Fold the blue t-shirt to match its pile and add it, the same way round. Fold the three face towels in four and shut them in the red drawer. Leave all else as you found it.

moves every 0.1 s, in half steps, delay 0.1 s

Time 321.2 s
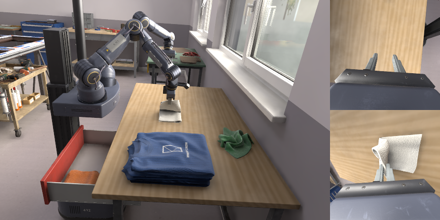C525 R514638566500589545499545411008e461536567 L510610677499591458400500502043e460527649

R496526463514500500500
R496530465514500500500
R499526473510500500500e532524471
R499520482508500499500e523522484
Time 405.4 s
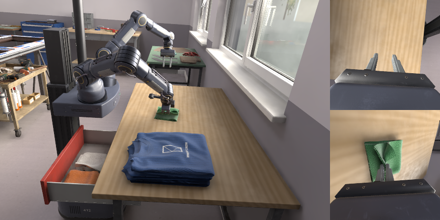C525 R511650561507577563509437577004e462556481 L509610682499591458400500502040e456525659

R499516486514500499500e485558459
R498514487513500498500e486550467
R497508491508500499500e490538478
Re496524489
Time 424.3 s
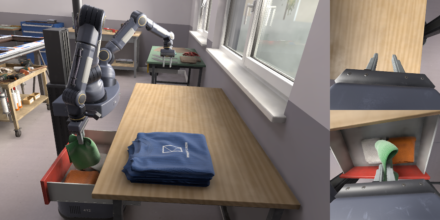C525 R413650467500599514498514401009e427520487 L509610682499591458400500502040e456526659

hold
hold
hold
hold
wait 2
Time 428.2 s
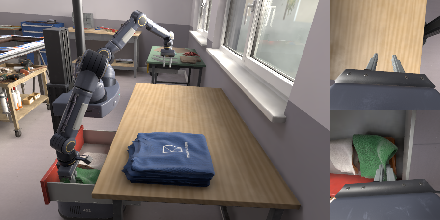C525 R411683441501598522498522402009e433558460 L510610682499591458400500502040e456526659

R500502500498500500500
hold
hold
R498498502
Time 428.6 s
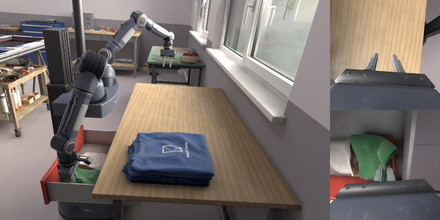C525 R411684441501598521498521402009e433558459 L509610682499591458400500502040e456526659

hold
R498498500500500500510
R498498500500500500505
R499496496498500500516
R499494492496500499500
R500490490494500501521
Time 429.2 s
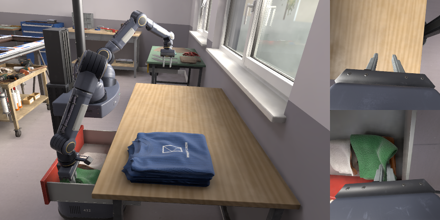C525 R411684441501598521498521402009e433558459 L510610682499591458400500502040e456526659

R498484489492500501500
R497476491492500501500
R499468496492500501500
R500470498492500499500
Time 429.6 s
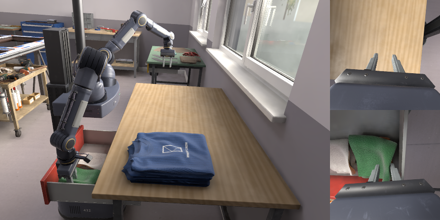C525 R411680438500599515498515401030e433553462 L509610682499591458400500502040e456526659

hold
hold
R498500502
hold
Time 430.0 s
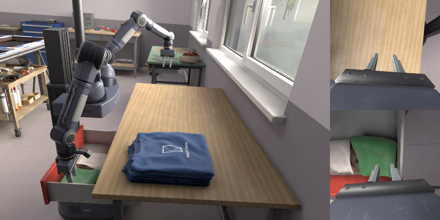C525 R411677438501599512498512401030e432550463 L509610682499591458400500502040e456526659

hold
hold
R500498502
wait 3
R498490502498502500500
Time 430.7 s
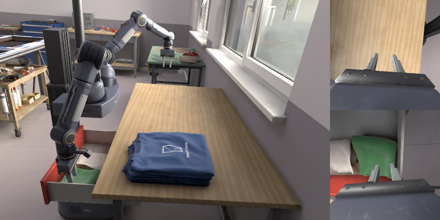C525 R411677438501599512498512401030e432550463 L509610682499591458400500502040e456526659

R498478502
R497466504496504499500
R497458506494506499500
R496452509494510497500
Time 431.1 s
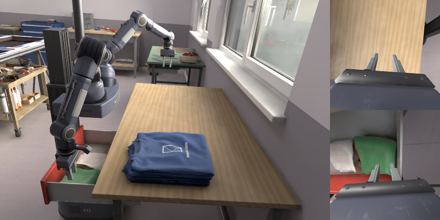C525 R411670439501600509495509401030e431544466 L510610682499591458400500502040e456526659

R496448511494512497500
R493448517497514495500
R490444523497518493500
R488444530497520493500e481448539
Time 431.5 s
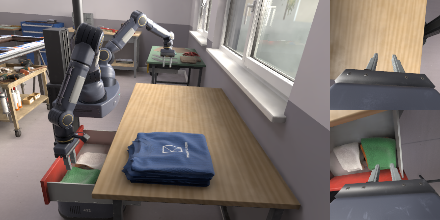C525 R410660441505600506486506401030e428536471 L510610682499591458400500502040e456525659

R488446534499518494500e482452542
R490454531499514494500
R492468523499510496500
R494484513500506498500
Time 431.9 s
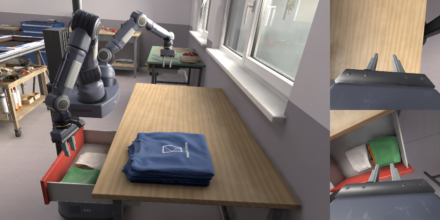C525 R408650448510599503474505404030e423525479 L509610682499591458400500502040e456526659

hold
hold
hold
hold
R489494506500506498500
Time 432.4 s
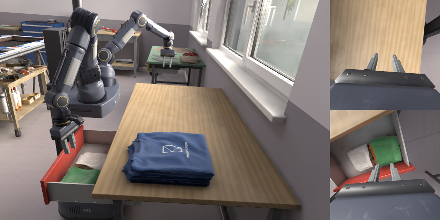C525 R408649449510599503472506404030e422523481 L510610682499591458400500502040e456526659

R477488512503514496500
R464484518503522492500
R455484522503526492500
R453484526505530493500
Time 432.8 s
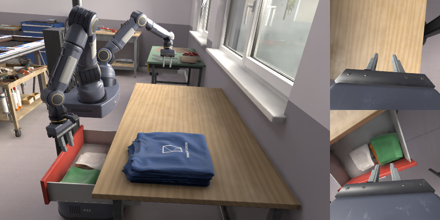C525 R404647451513599503464508407030e419522482 L510610682499591458400500502040e456526659

R455488526506530491500
R457492525504530491500
R457494525503530492500
R457494527505530493500
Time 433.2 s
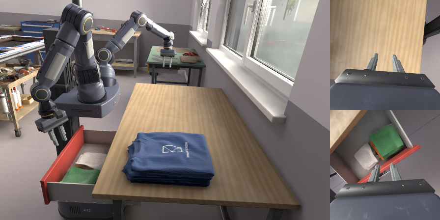C525 R394644457521598503444514418030e414521482 L509610682499591458400500502040e456526659

R461498527506530491500
R460502529508530489500
R460504529508528487500
R458508531509526485500
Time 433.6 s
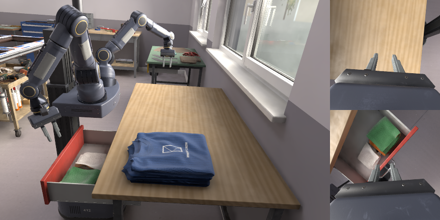C525 R384644464529596501427523436030e409524477 L510610682499591458400500502040e456526659

R458514533511526486500
R460518531511526486500
R464520530511526486500
R466524531511526486500
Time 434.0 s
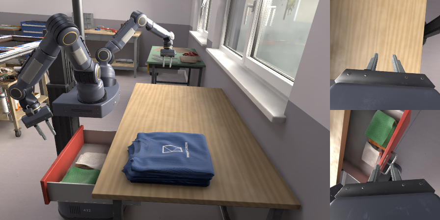C525 R377646470538592502420534451030e403531470 L509610682499591458400500502040e456526659

R471526527510526488500
R477526524510526488500
R482528523511524486500
R486532520509520483500e456562474
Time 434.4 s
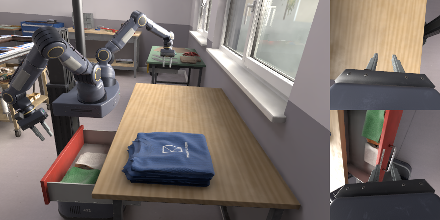C525 R371652476548588500416546471030e393542462 L509610682499591458400500502040e456526659

R491536519509516481500
R493542517511514482500
R491548515511514482500
R494554513511516482500
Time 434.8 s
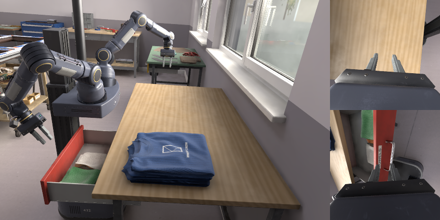C525 R369660480559581500420558486030e383556458 L509610682499591458400500502040e456526659

R496554511511516482500
R499544508508512487500
R499534506506508491500
R500516502503504494500
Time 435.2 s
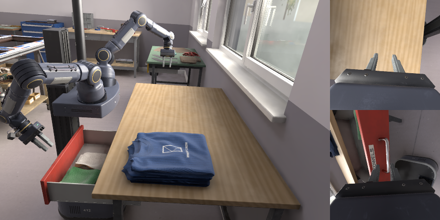C525 R368671482569573499427569499030e373571456 L509610682499591458400500502040e456526659

R498504502
hold
hold
R504506501
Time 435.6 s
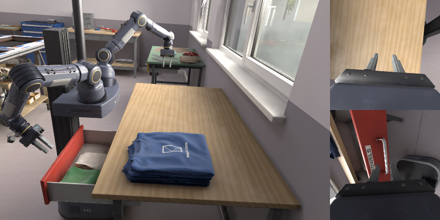C525 R368673483571571499429571502030e371574457 L509610682500591458400500502040e456526659

R508514501
R512522500
R516526501
R518528501
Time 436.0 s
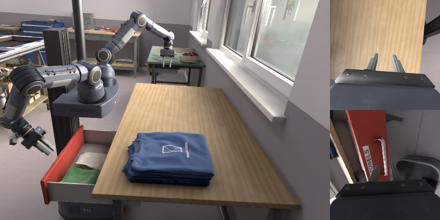C525 R371678483571571499429571502030e372577456 L509610682500591458400500502040e456526659

R520526502
R522526500
R522524500
R518518499
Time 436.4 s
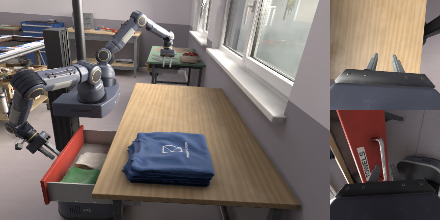C525 R375683483571571499429571502030e372580455 L509610682500591458400500502040e456526659

R514512500
R508506501
hold
hold
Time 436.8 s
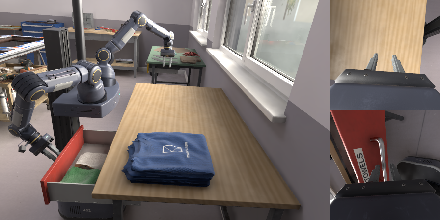C525 R378685483571571499429571502030e373582455 L509610682500591458400500502040e456526659

hold
R498500502500500500489
hold
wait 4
R500500500500500500490
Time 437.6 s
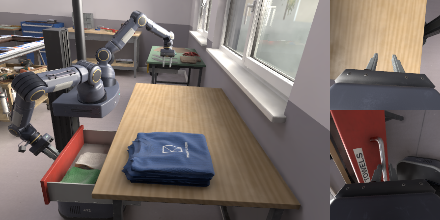C525 R377685483571571499429571502019e373582455 L509610682500591458400500502040e456526659

hold
R496504499
hold
R496504499500500502494
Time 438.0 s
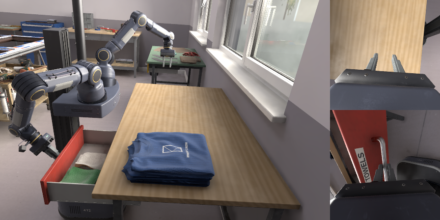C525 R378685483571570499430571501012e373582455 L509610682499591458400500502040e456526659

R496504499500500502494
R496504499502502502494
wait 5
R506504499
R518504499e519504493
R538504501e524500492
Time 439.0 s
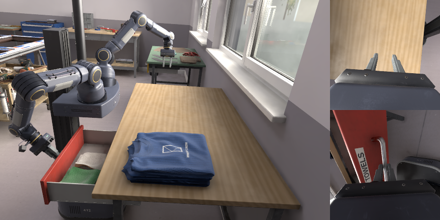C525 R378685483571571499429571501012e374581455 L509610682500591458400500502040e456526659

R551504499e526496492
R555504500e530494491
R553504499
R553504499
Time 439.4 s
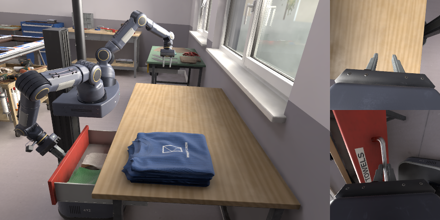C525 R387685483570571498429570501012e379580453 L509610682500591458400500502040e456526659

R551504499
R551504499
R551504499
R549504499
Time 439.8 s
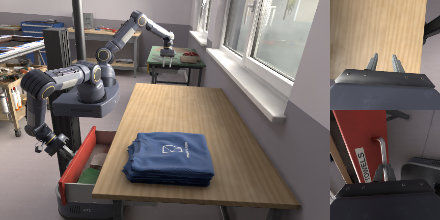C525 R397685483570571498429570501012e385578452 L509610682500591458400500502040e456526659

R547504498
R547504498
R547504498
R545504498
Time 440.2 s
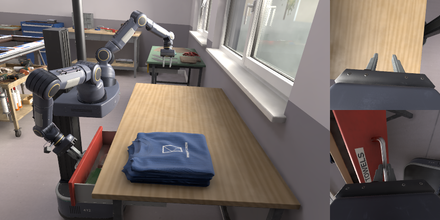C525 R407685482570571498429570501012e390577451 L509610682500591458400500502040e456526659

R543504498
R543504498
R543504498
R543504498
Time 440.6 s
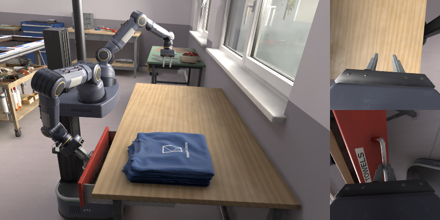C525 R415685482570571498429570501012e395576450 L509610682500591458400500502040e456526659

R541504497
R541504497
R539504497
R537504496
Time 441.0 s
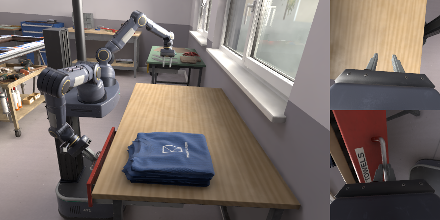C525 R424685482570571498429570501012e400575450 L509610682500591458400500502040e456526659

R537504496
R531504497
R523504496
hold
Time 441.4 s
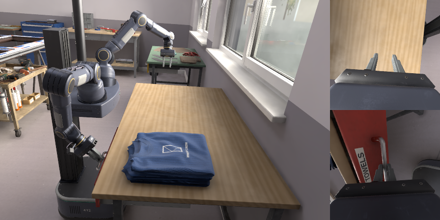C525 R431685482571571499429571501012e404574450 L509610682500591458400500502040e456526659

R503504496
L498498500
hold
hold
R503504496
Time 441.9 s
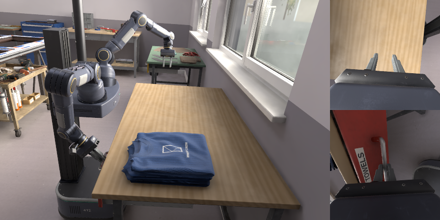C525 R433685482571571499429571501012e406574450 L510610682499591458400500502040e456526659

R509504497
R507504497
hold
hold
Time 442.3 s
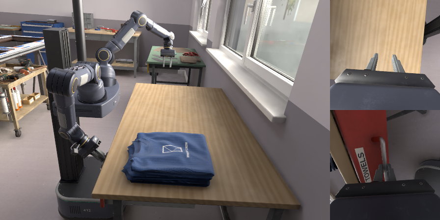C525 R435685482571570499430571501012e407574450 L510610682499591458400500502040e456526659

R497504495
R501504496
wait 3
R503504496
R505504497
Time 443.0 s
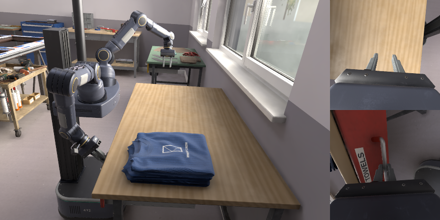C525 R436685482571571499429571501012e407574450 L510610682499591458400500502040e456526659

R505504497
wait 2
R501504496500502500510
R497502495500502500516
R494502497
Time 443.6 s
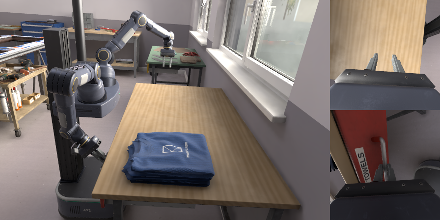C525 R436685482571571499429571501012e407574450 L510610682499591458400500502040e456526659

hold
hold
hold
R498498500
hold
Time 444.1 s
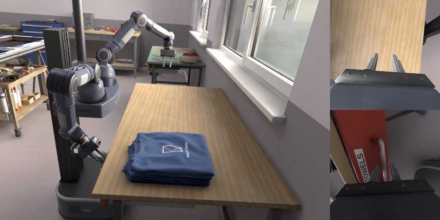C525 R435685482570571498429570501028e407574450 L510610682499591458400500502040e456526659

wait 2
R494496501 L498500502500500500505
R487492502 L498500502500500500512
R480486500
R475478502 L498498500500500500515
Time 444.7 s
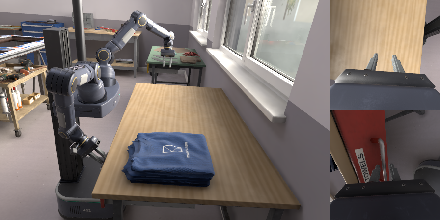C525 R434684482570571498429570502028e406573450 L510610682499591458400500502044e456526659

R473474501
R474470499500500500505 L498498500500500500513
R474466499
R474464499500498498512 L498500502500500500515
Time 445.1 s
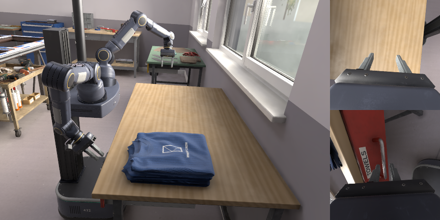C525 R429679482570571498429570502028e404568451 L510609682499591458400500502072e456526659

R474460499
R472454497500500500507 L498500502500500500517
R472448497
R474446497500500500503 L498498500498500500510
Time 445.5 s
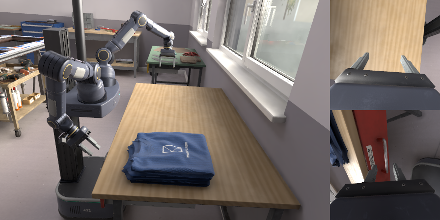C525 R423670481570571499429570501047e401558454 L510610682499591458400500502100e456526659

R478452498 L498498500
R484466497
R492482499
R496494499
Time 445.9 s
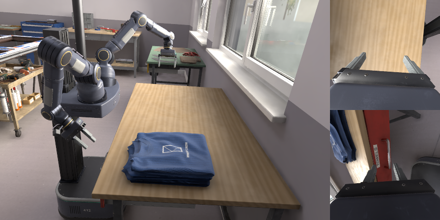C525 R418660481570571498429570501050e400548459 L510610682499590457400500502110e456526659

hold
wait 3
L498500502
L497500504
hold
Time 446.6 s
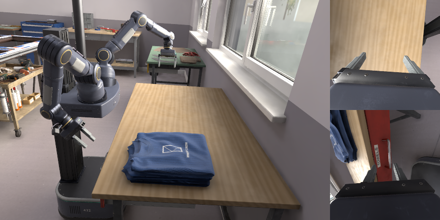C525 R418660481570571499429570501050e400547459 L510610682499590457400500502110e456526659

hold
hold
R502484500500500502505
R506466499499498506513
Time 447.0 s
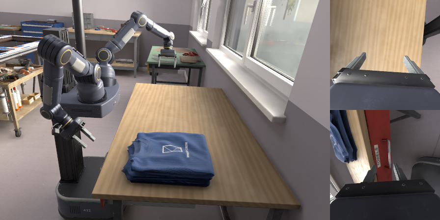C525 R418660481570571499429570501050e400547459 L509610682499590457400500502110e456526659

R511448498498496510500
R514436500498496512514
R518432501496496513500
R520436504496496513509
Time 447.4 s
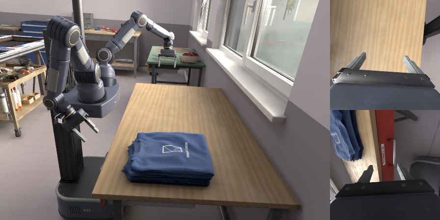C525 R422646480563577499423563498070e407526475 L510610682499590457400500502110e456526659

R521438506498496514500
R523436508498496514507
R523440510498494512500
R524442512498494512505
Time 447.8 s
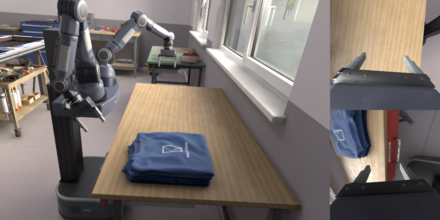C525 R426634482556583499417556494086e406512495 L510610682499590457400500502110e456526659

R528444513496494509500
R530444515495492507506
R533448518497492508500
R535450520497492508505
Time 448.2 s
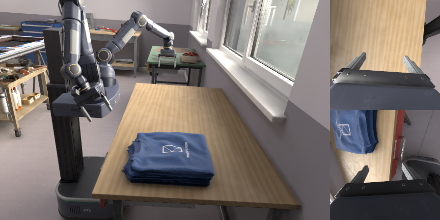C525 R433622485550587499414549488097e397504521 L509610682499590457400500502110e456526659

R538452525497492508500e486500581
R540452527497492508505
R543452530497492508500
R543456532497492506503
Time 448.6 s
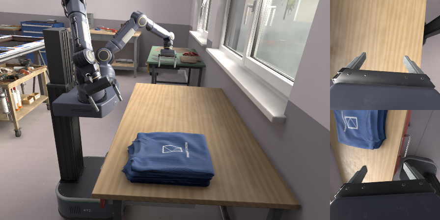C525 R442611490544590499412543480107e393503540 L510610682499590457400500502110e456526659

R536466527497494504500
R527478519500496502500
R514488511
R504496503500498500500
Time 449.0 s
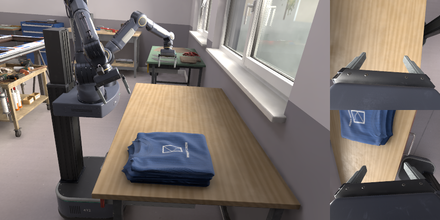C525 R450605496540592499411539476110e392505549 L510610682499590457400500502110e456526659

hold
hold
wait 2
R497500495
hold
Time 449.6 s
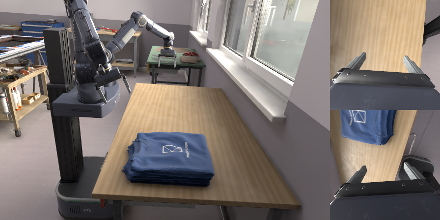C525 R450605496540592499411539476110e392505549 L509610682499590457400500502110e456526659

hold
hold
hold
hold
